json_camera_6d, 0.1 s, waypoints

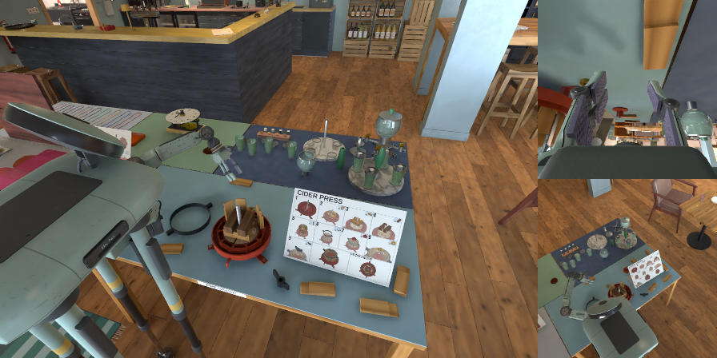R -169 -25 1430, 54 80 27, 43 -54 72, 56. Base. Camera 952, -4 -79 -62
{"arm": {"position": [-0.169, -0.025, 1.430], "rotation": [-0.723, 0.270, 0.636, 0.432, -0.541, 0.722], "gripper": 0.056}, "base": [0.000, 0.000, 0.000]}

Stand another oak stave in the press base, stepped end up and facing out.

{"arm": {"position": [-0.166, -0.032, 1.473], "rotation": [-0.799, 0.239, 0.552, 0.336, -0.584, 0.739], "gripper": 0.056}, "base": [0.000, 0.000, 0.001]}
